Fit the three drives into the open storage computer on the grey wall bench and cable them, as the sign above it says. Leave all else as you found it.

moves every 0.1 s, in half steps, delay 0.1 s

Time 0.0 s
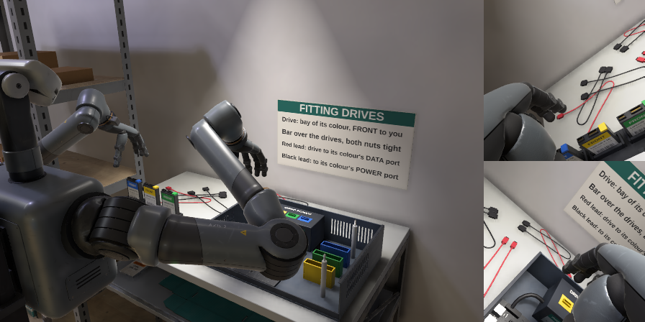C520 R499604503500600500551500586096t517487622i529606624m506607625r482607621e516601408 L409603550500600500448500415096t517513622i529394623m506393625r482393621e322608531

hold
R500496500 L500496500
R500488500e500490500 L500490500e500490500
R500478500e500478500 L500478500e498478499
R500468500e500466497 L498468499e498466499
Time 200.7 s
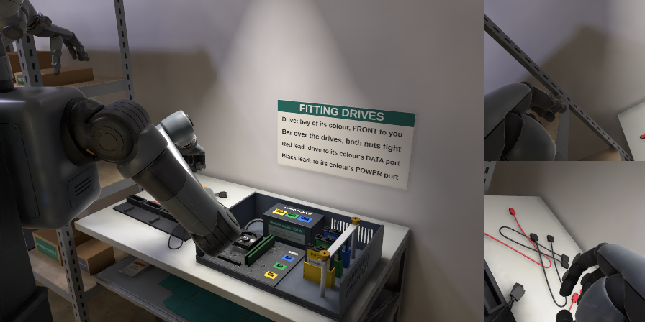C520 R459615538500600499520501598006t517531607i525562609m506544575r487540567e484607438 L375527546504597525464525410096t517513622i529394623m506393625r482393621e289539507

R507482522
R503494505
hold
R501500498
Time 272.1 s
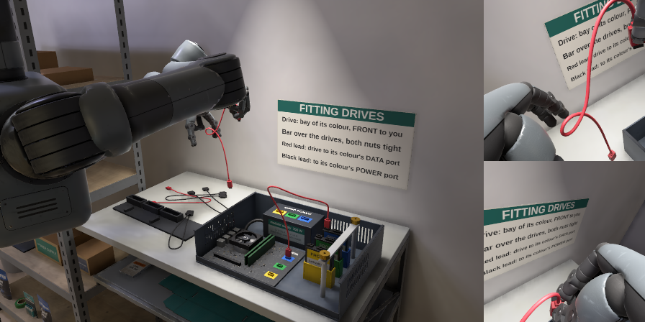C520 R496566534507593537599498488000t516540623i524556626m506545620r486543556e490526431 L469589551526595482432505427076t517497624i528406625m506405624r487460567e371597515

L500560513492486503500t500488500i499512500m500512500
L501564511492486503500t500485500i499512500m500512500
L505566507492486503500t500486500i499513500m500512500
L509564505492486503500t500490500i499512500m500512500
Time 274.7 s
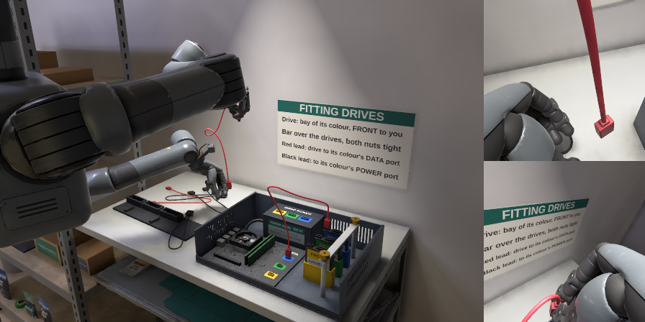C520 R496566534507593537599498488000t516540623i524555626m506544620r486543556e490526431 L479638553527591470464481409026t517475624i525432625m506432624r487460567e379606501

R509500502500490500500 L511496509498510499500
R516500506500478500500e519494482 L520490520500522497500
R525500508500470500500 L530486529503530497500
R528498508500466500500 L535486533503532497500
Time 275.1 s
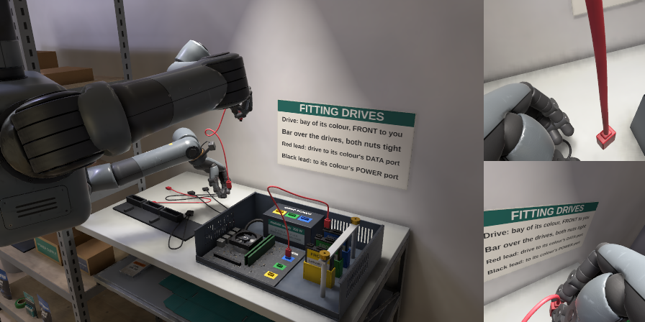C520 R498566535503593538600498498000t516540623i524555626m506544620r486543556e492526429 L482637555525591467455481413026t517475624i525432625m506432624r487460567e381604504

R528498508500464500500 L536484531501534496500
R528498508500462500500 L535482533501534496500
R526500509500462500500 L534482534502534494500
R528500511500464500500 L532482533502532494500
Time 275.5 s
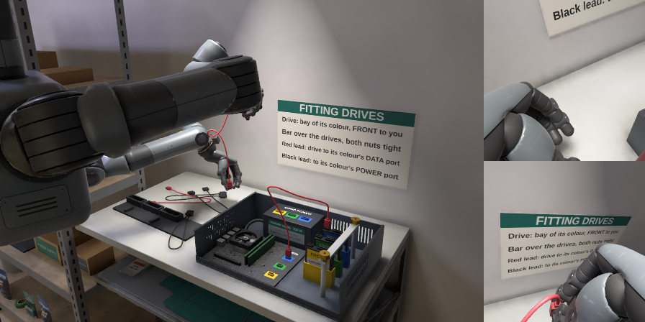C520 R504566537493593537597498525000t516540623i524555626m506544620r486543556e497527423 L489634562518591463433483427026t517475624i525432625m506432624r487460567e388597513

R528500511500464500500e513502482 L527486526503526497500
R526498509500464500500e510500485 L521490518501520498500
R528498508502466501500e509502487 L511494509501512498500
R523498510502466501500
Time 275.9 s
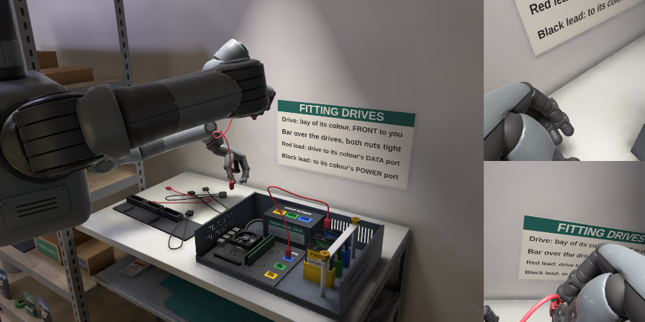C520 R510566539483593533586498550000t516540623i524555626m506544620r486543556e500528419 L495631567513591461421485441026t517475624i525432625m506432624r487460567e396589519

R520498507500470500500
R516500506500478500500
R507500504500488500500
R502500501
